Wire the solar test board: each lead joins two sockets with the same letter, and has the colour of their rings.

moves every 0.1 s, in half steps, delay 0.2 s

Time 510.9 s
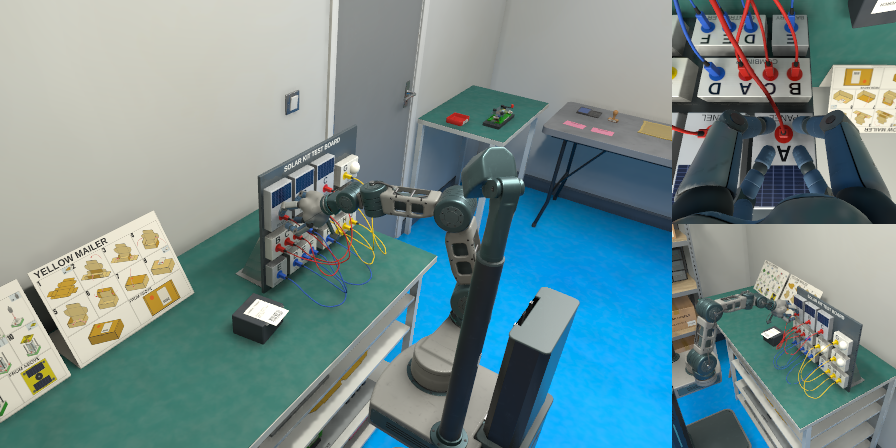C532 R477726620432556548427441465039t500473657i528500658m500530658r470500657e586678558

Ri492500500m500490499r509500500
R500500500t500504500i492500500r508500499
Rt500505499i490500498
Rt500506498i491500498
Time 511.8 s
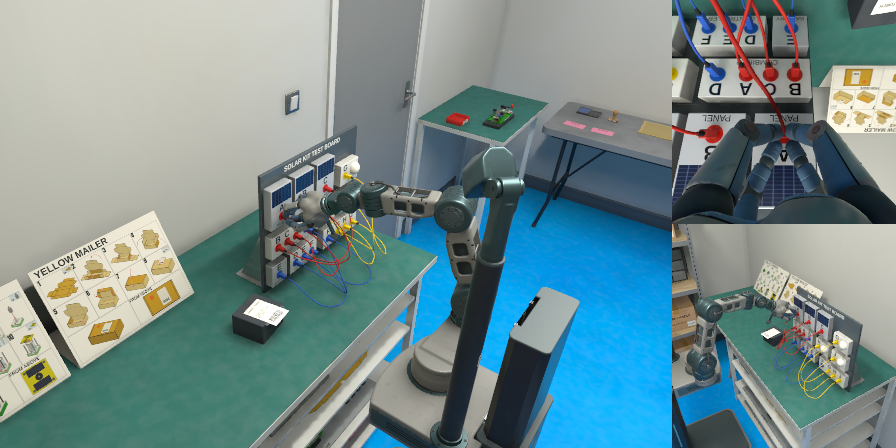C532 R478726619432556548427442465011t500487658i514500660m500516658r484500658e586677558

Ri483500491
hold
R497500501
R495498502
R494498504
R491498505e494508500
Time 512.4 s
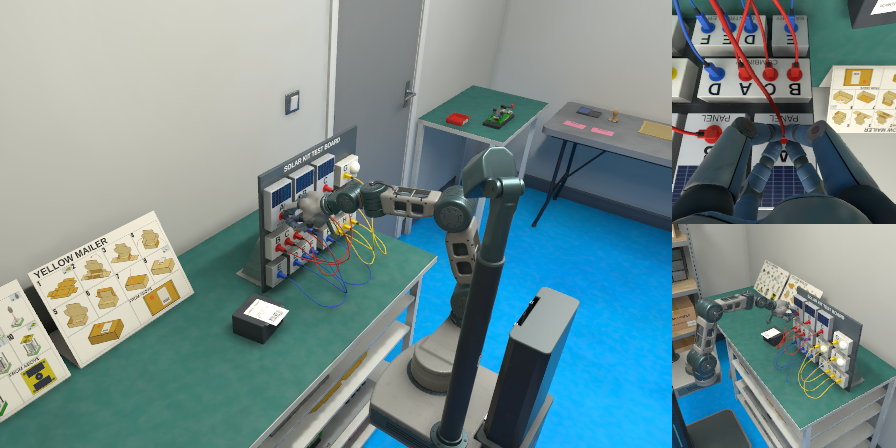C532 R477726620432556548427442465012t500486656i513500659m500516658r484500658e586678558

hold
hold
R491500505
hold
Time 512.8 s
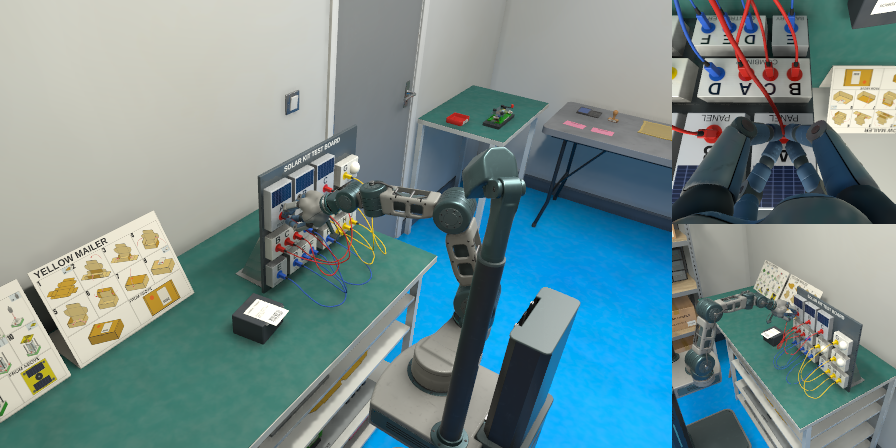C532 R477726620433556548426442465012t500486656i513500659m500516658r484500658e585678558

hold
R491500505
R489502506
R484502508
R480502511
R479500513t500501502i496500498
R479500513t500503503i493500497
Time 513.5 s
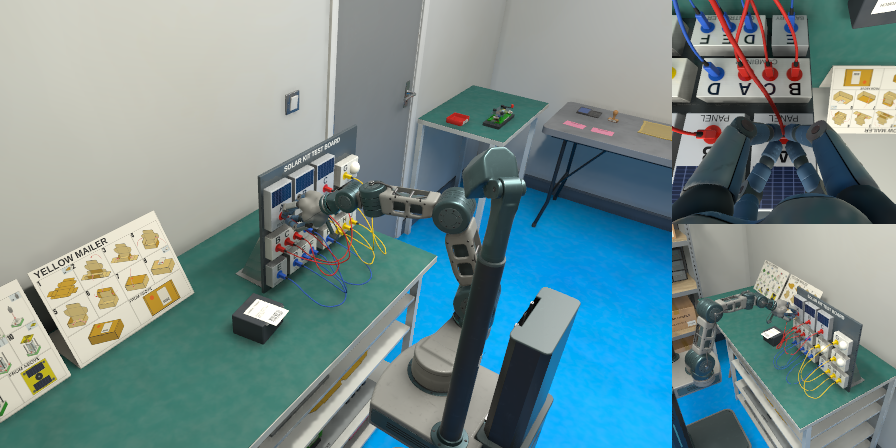C532 R477726620433556548426442465012t500485656i513500659m500516658r484500658e584679558

R479500513t500505502i490500495
Rt500507501i486500494
Rt500508498
Rt500509495i485500493
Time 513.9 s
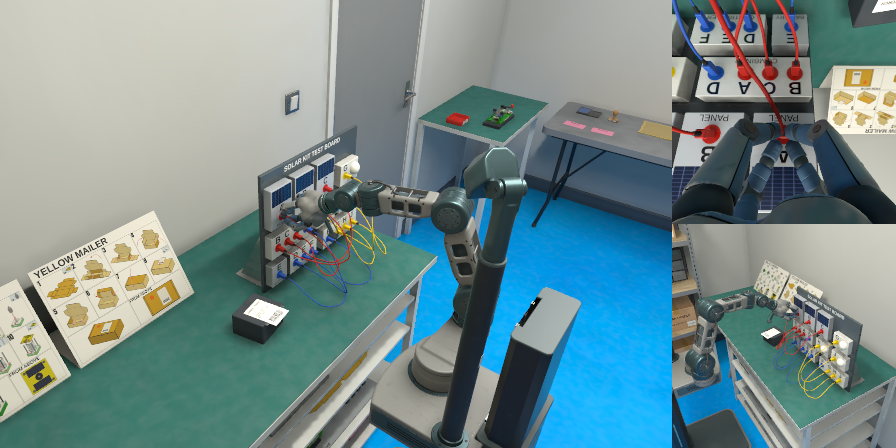C532 R476726620433557548426442465013t500485660i514500659m500516658r484500658e583679559

hold
hold
R484498508t500501497i494500498
R491496505t500502495i491500496
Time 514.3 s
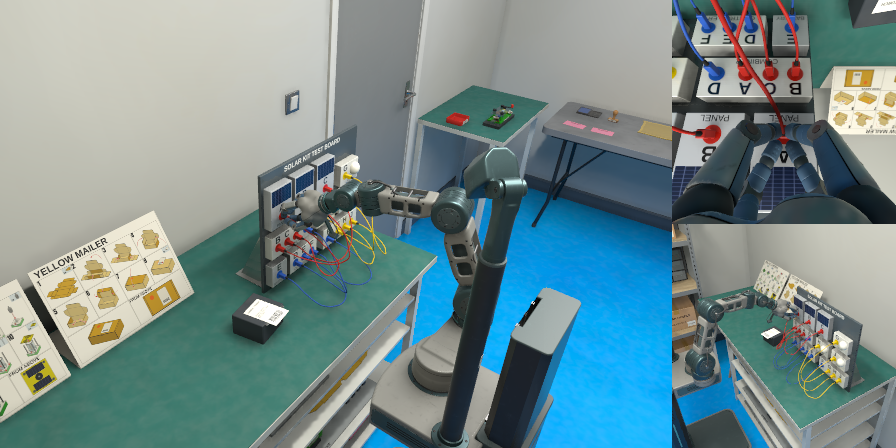C532 R476726620433557548426442466012t500485660i514500659m500516658r484500658e583679559

R501496498t500504494i487500494
R509498493t500507494i485500493
R509498493t500510496i485500493
Rt500512498i484500492
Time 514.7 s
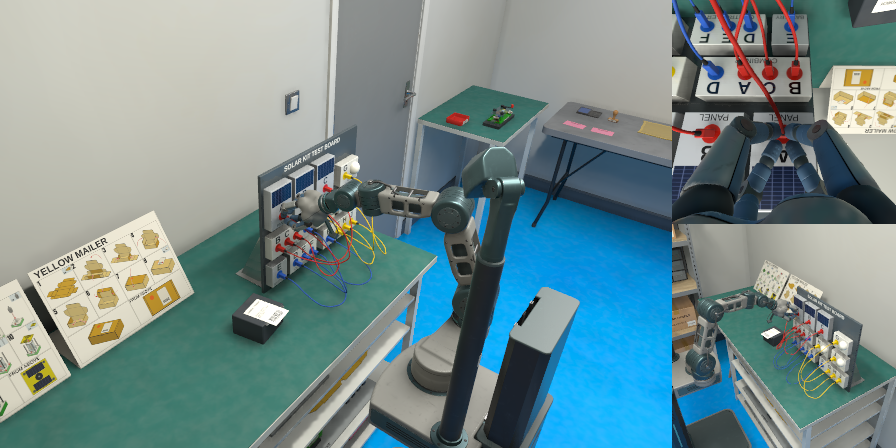C532 R476725620433557548426442465014t500484656i514500659m500516658r484500658e584678558

hold
hold
Rt500501499i495500497
Ri492500495
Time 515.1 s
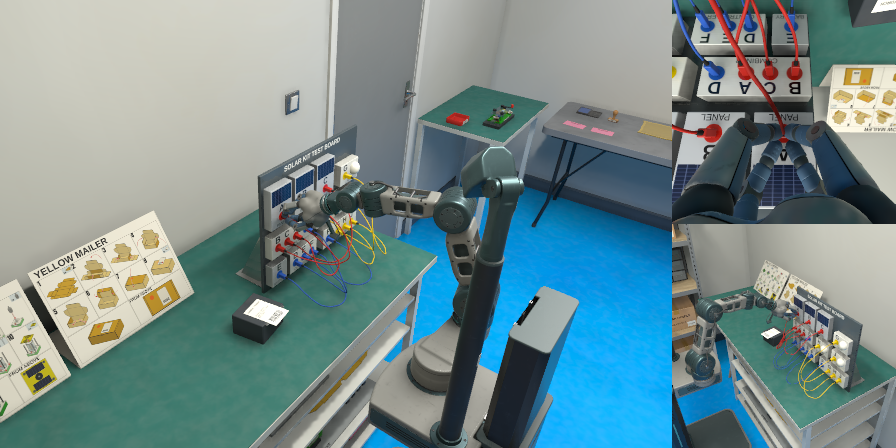C532 R477725620432556548427441465012t500486658i513500660m500516658r484500658e586678557

Rt500489499i508500500m500508500r492500500
Rt500489498
Rt500490497i508500500m500508499r492500499
Rt500490499i508500499m500509500r491500500
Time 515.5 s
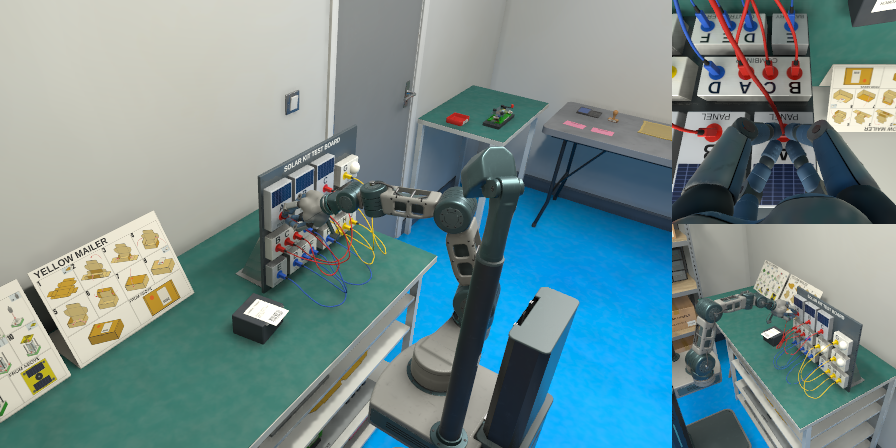C532 R477725620432555548427441465017t500483658i515500659m500518658r482500657e586678557

Rt500495501i508500499
Rt500499502i506500499
hold
hold
